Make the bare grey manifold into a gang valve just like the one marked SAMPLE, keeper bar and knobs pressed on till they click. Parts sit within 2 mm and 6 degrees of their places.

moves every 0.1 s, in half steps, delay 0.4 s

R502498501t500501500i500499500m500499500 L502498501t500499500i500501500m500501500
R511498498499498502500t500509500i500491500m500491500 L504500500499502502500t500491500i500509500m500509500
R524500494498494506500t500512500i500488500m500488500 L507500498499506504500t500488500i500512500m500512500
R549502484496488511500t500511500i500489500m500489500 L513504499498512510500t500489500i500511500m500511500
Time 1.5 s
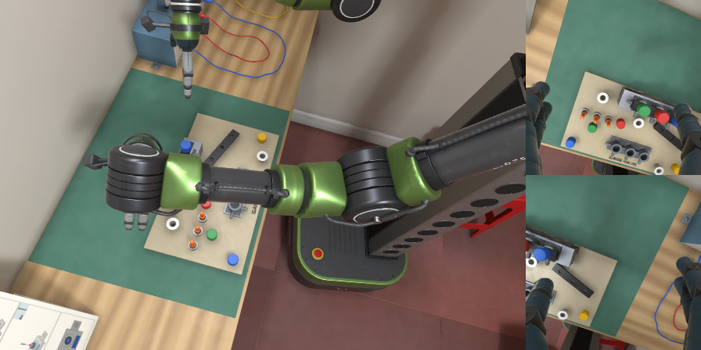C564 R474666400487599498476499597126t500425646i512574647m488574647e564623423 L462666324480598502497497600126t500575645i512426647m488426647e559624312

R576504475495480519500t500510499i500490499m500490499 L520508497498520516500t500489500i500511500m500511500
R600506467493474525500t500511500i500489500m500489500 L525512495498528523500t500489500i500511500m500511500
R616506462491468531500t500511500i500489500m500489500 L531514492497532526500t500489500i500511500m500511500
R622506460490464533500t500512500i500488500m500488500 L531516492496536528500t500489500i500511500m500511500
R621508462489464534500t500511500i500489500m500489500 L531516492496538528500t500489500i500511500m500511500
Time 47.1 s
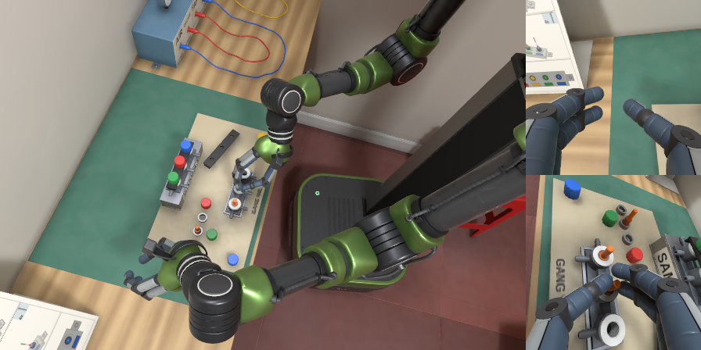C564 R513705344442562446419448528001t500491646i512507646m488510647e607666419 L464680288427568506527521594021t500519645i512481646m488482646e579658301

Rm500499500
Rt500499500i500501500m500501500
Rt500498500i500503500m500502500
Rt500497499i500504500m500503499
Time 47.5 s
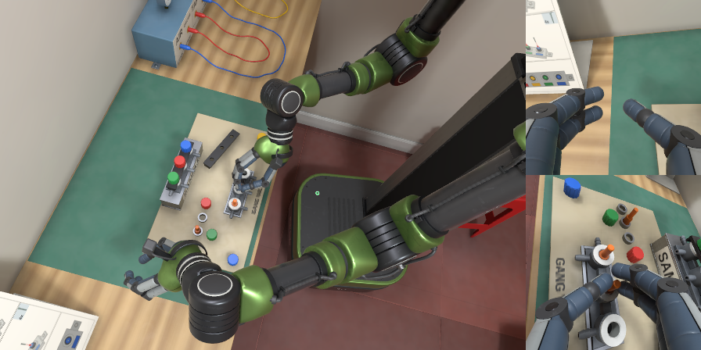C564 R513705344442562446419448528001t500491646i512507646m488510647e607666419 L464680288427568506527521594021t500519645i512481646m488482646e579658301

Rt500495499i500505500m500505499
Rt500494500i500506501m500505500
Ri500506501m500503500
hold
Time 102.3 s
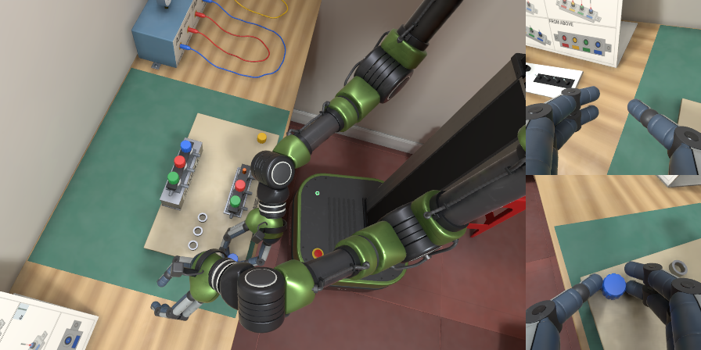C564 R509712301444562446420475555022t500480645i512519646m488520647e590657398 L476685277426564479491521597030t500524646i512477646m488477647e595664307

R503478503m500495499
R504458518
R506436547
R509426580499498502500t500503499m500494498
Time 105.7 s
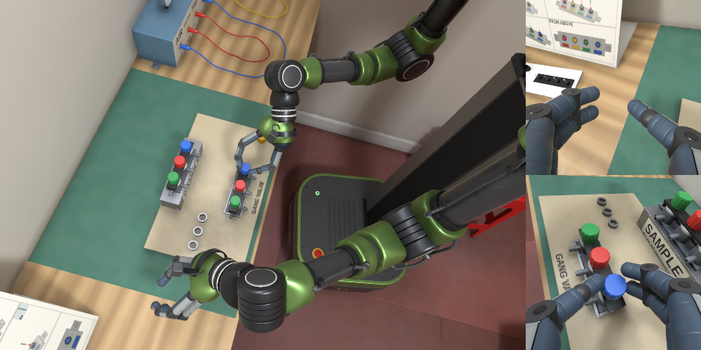C564 R515702355443562446419472552019t500482645i512516645m488519647e614667424 L476685277426564479491521597030t500524646i512477646m488477647e595664307

hold
Rt500505499i500498500m500492498
Rt500509497i500495498m500489496
R502500501t500512495i500493497m500486495
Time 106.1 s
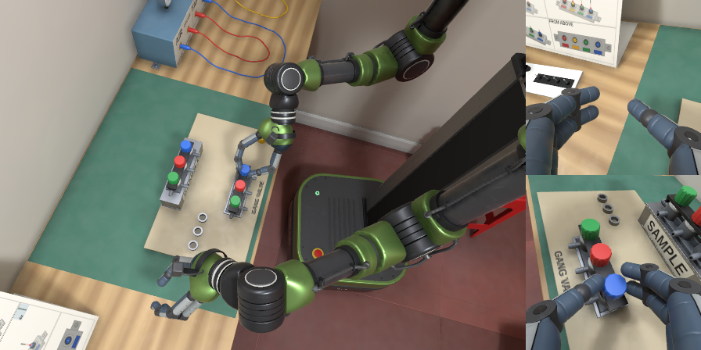C564 R515704355443562446419472552019t500482645i512516645m488519647e614667424 L476685277426564479491521597030t500524646i512477646m488477647e595664307

R504506500
R505512498t500511496i500496499m500485495
R505516498m500484495
R504520500
R504524501t500508497m500483494
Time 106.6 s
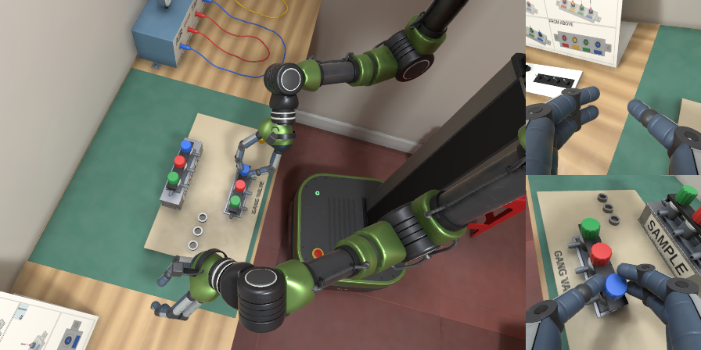C564 R515704355443562446419472552014t500484644i512511643m488520647e614667424 L476685277426564479491521597030t500524646i512477646m488477647e595664307

R504526501
hold
Rt500509497m500484495
R503508503
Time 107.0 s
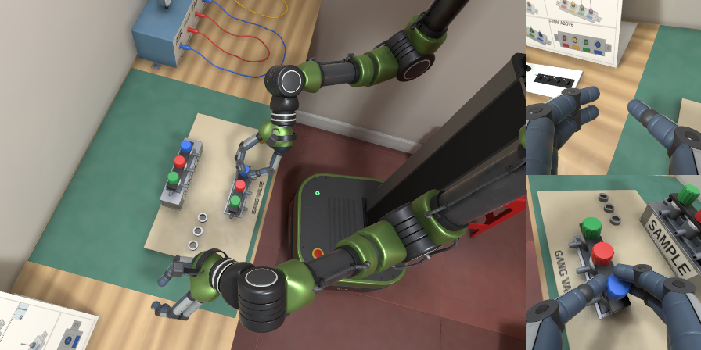C564 R515705354443561446420471552011t500486643i512509643m488521647e614667424 L476685277426564479491521597030t500524646i512477646m488477647e595664307

R505498504
R505496504
hold
hold
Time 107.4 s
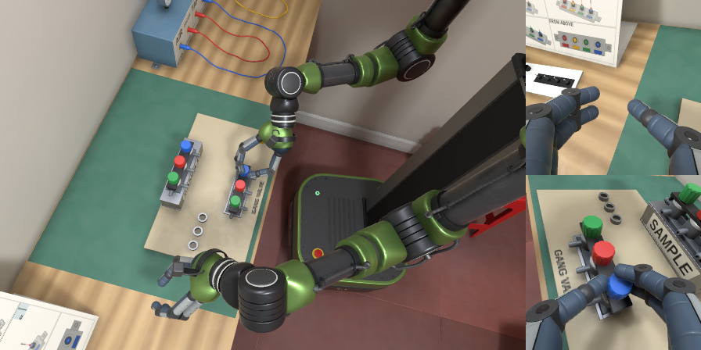C564 R515706354442561445420471552011t500487642i512510643m488522647e614667424 L476685277426564479491521597030t500524646i512477646m488477647e595664307

hold
Rt500507498m500487497
Rt500502499m500496499
Rt500499500i500501500m500501500
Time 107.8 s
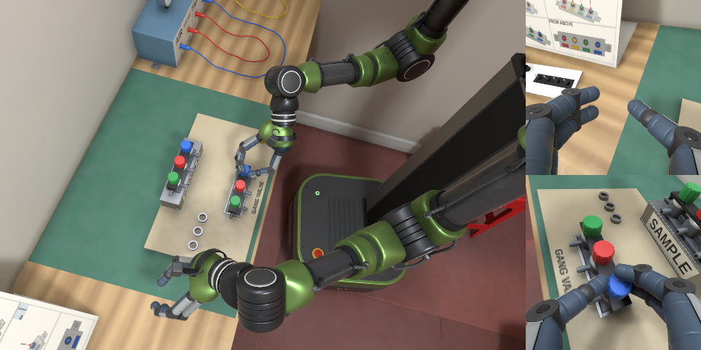C564 R515705355443562446419471552011t500487643i512509643m488522647e614667424 L475685277426564479491521597030t500524646i512477646m488477647e595665307

Rt500498500i500502500m500502500
Rt500497500i500504500m500503500
Rt500497500i500504500
hold
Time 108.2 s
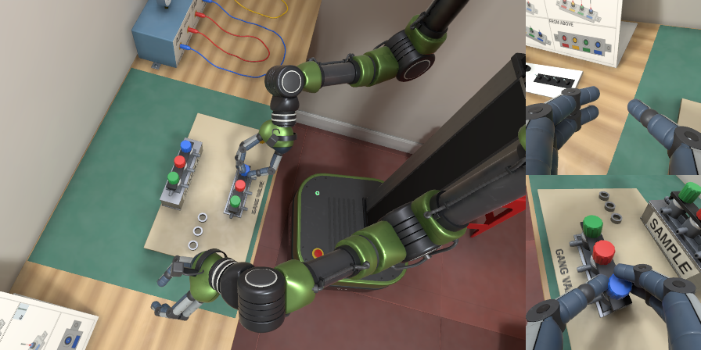C564 R515705355443562446419471552012t500487643i512509643m488523647e614667424 L476685277426564479491521597030t500524646i512477646m488477647e595664307

Ri500503501
R502496501
R502484501i500502501m500499500
R503466503m500497500
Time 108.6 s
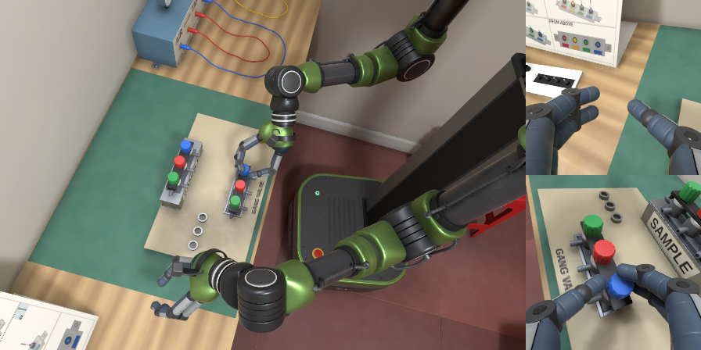C564 R515705355443562446419472552019t500484643i512512643m488527647e614667424 L476685277426564479491521597030t500524646i512477646m488477647e595664307

R519440518t500497501i500504501m500497499
R536418535t500495502i500506502
R557408553t500495502i500507502
R568410564t500496501i500505502m500499500
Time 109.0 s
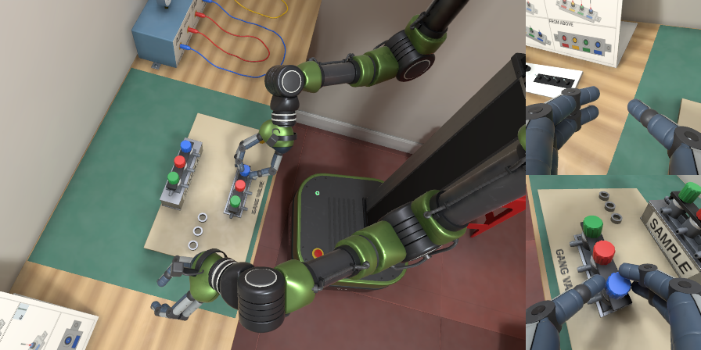C564 R515705355443562446419472552020t500483643i512514644m488526647e614667424 L476685277426564479491521597030t500524646i512477646m488477647e595664307

R561426559i500503501
R547446545i500502501
Rt500499500
R513486511
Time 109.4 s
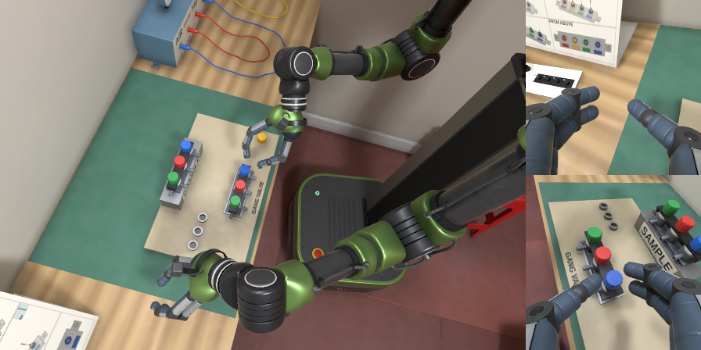C564 R521693360443562446419472552026t500478645i512520646m488524647e618667425 L476685277426564479491521597030t500524646i512477646m488477647e595664307

R505494504
hold
hold
hold
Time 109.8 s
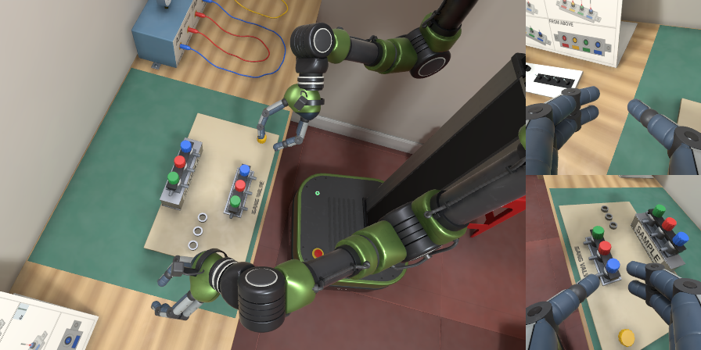C564 R528685366443562446419472552029t500476645i512522647m488523647e626667428 L476685278426564479491521597030t500524646i512477646m488477647e595664307

hold
hold
hold
hold
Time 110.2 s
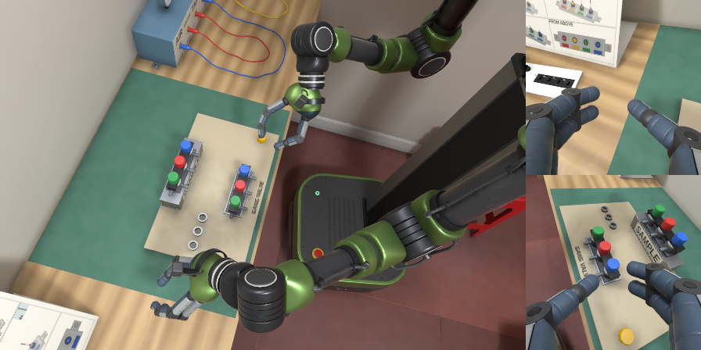C564 R528684367443562446419472552029t500476645i512522647m488523647e626667428 L476685277426564479491521597030t500524646i512477646m488477647e595664307

hold
hold
hold
hold
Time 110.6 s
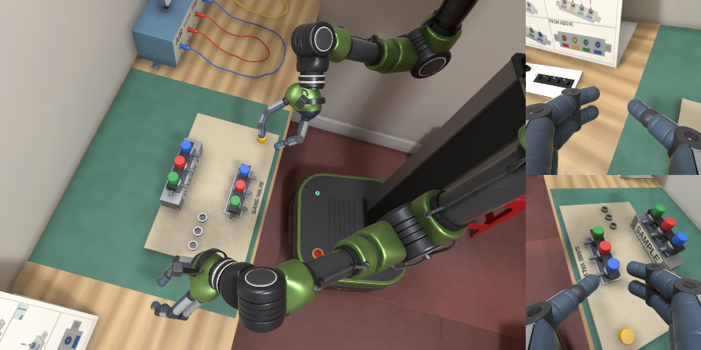C564 R528684367443562446419472552029t500476645i512522647m488523647e626667428 L476685277426564479491521597030t500524646i512477646m488477647e595664307

done
